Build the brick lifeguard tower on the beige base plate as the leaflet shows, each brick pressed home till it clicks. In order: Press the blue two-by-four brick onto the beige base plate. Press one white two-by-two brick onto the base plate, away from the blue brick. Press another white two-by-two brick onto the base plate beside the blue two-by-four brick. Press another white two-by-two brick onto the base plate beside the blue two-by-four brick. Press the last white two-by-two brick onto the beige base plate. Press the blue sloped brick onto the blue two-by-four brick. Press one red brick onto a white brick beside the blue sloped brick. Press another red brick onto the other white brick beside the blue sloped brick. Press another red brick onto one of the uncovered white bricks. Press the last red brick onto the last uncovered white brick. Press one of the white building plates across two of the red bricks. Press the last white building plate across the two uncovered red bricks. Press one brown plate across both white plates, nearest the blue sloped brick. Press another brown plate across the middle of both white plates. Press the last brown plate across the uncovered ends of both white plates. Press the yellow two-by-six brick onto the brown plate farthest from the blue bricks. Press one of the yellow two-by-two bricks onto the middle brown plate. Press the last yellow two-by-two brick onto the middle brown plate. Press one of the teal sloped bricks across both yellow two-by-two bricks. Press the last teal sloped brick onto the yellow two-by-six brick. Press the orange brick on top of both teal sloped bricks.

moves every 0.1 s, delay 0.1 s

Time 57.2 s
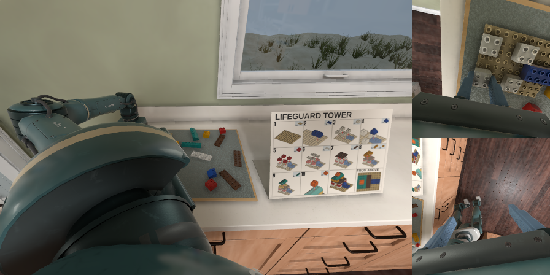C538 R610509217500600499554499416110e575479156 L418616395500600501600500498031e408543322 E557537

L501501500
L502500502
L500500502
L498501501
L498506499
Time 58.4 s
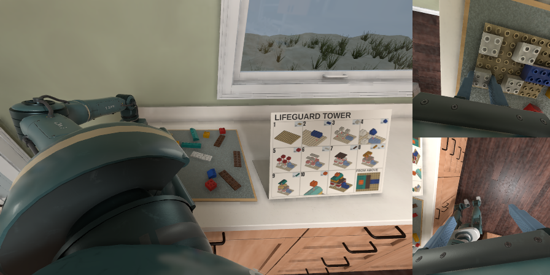C538 R610509217500600500554500416110e575479156 L418617395500600502600500498031e409542322 E557537

L500500500500500500510
hold
hold
hold
hold
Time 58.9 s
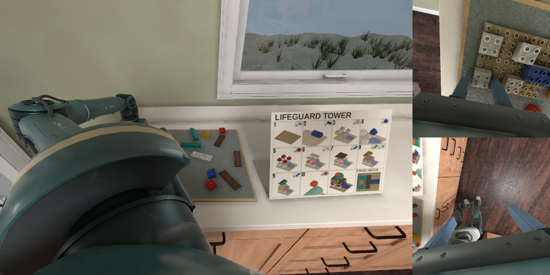C538 R610509217500600499554499416110e575479156 L418617395500600502600500498041e409542322 E557537

hold
L500494500
L500488500
L501483499
L503483498500502500496
L513489493499506500500e497500495
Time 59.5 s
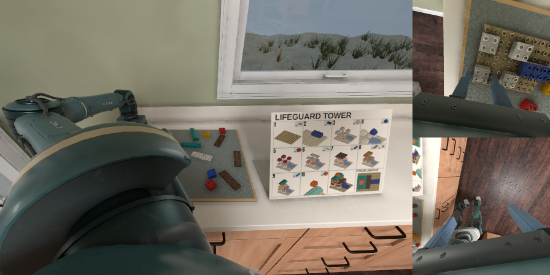C538 R610509217500600499554499416110e575479156 L419611395500600502600500497037e408541321 E557537

L525497487499511500500
L539500480500516500500
L549500474500521500500
L554500471500523500500e496499495
L556500470499524500500e500501500
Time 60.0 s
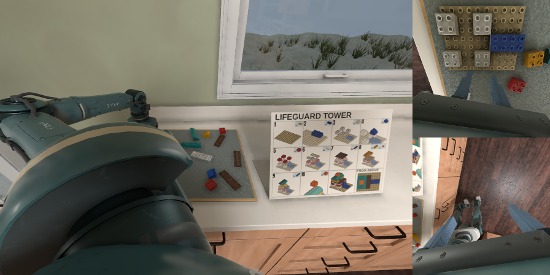C538 R610509217500600499554499416110e575479156 L437610385500600502596500471037e406539317 E557537

L556501470499525499500e503500504
L556501470499525499500e506499510
L556500471499524500500e509500515
L556500471499524500500e513501520
L556501471500524500500e517501524
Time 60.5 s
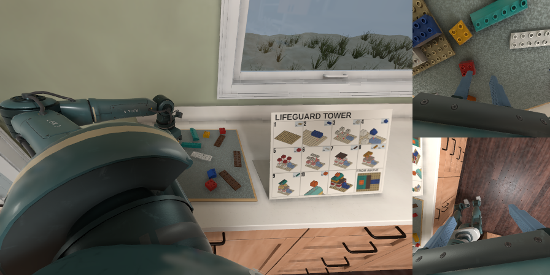C538 R610509217500600499554499416110e575479156 L469610368500600501571500429037e409540323 E557537

L556501471500524499500e521501527
L556501470499524499500e527502530
L555501470499524500500
L551501473500522500500
L544501477500519500500
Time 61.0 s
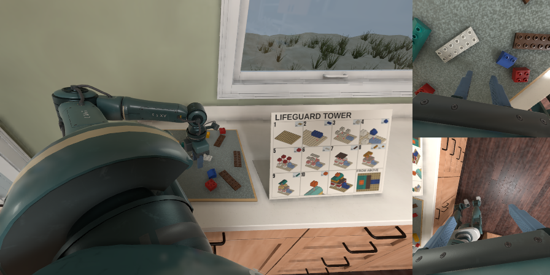C538 R610509217500600499554499416110e575479156 L495610353500600501538501407037e421540336 E557537

L530501484499513499500
L516500492499507499500
L505500497
hold
L500500500
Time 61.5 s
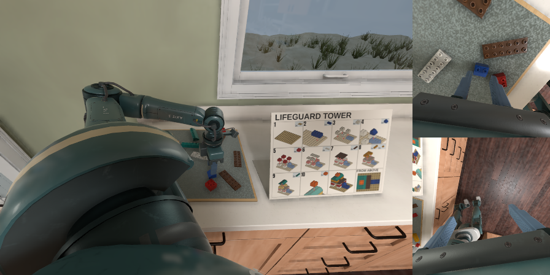C538 R610509217500600499554499416110e576479156 L506611347501600500522500402037e432541344 E557537

hold
L500501501
L500506501501500500500
L500512501
L500514500
L500513500
L500511500
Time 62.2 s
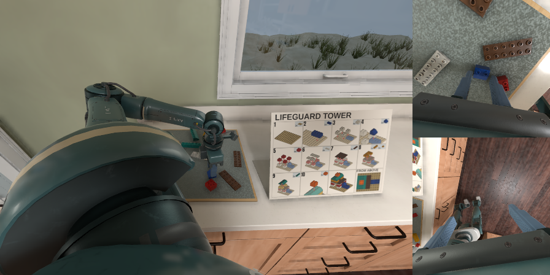C538 R610509217500600499554499416110e575479156 L506615347501600501522501402037e433541345 E557537

L500509500
L500505500
L500502500
hold
L500500500500501500463
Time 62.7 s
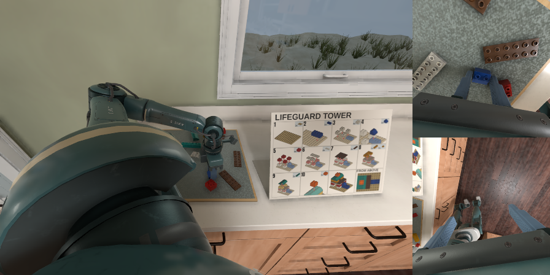C538 R610509217500600499554499416110e575479156 L506619347501600501522501402037e433542345 E557537

hold
L500500500500500500500
hold
hold
hold
L500494500
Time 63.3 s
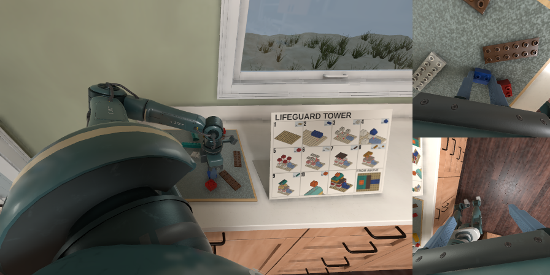C538 R610509217500600499554499416110e575479156 L506619348501600501521501402031e433542345 E557537

L499487501500498500500
L495479505500493500500
L490476509500486500500
L482483515500477500500
L477493519500471500500
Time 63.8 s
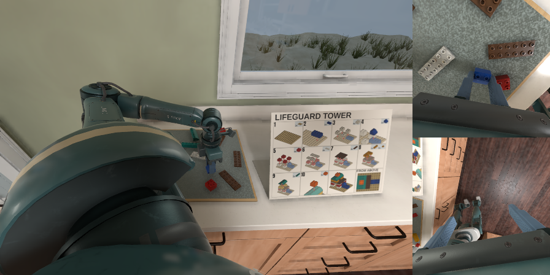C538 R610509217500600499554499416110e575479156 L503610350501600501535500406031e428540341 E557537

L474499522500467501500e482500487
L474500523500465501500e484501488
L474500522500465500500e485501488
L473500522500466500500e486500489
L473501522500466500500e488500490
